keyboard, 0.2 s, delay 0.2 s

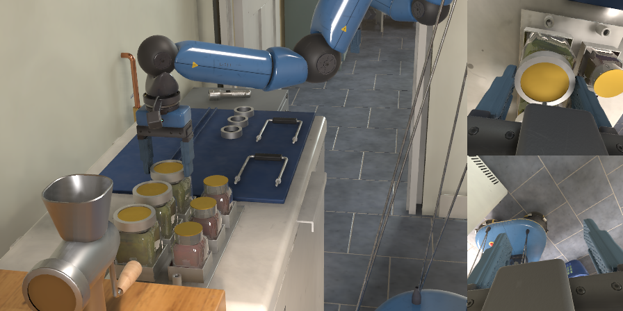R 319 592 2131, 0 100 0, 62 0 79, 94. L -154 564 1265, 0 100 0, 97 0 -25, 71. Base. Camera 677, -2 40 92, 100 5 0

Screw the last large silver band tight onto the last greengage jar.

L> z17
